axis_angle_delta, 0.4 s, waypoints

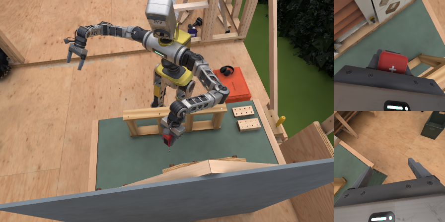R 483 -399 340, 72 0 -69, 0 -100 0, 100. L 543 390 336, 39 -2 -92, -6 -100 0, 42. Base. Camera 865 677 1317, -39 -34 -85, -60 80 -4

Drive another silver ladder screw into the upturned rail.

right position: 0.0 0.0 0.0
left position: 0.1 -13.1 6.7; rotation: 0.01 0.00 1.00 10.3; gripper: 2.0
base: 0.0 0.0 0.0
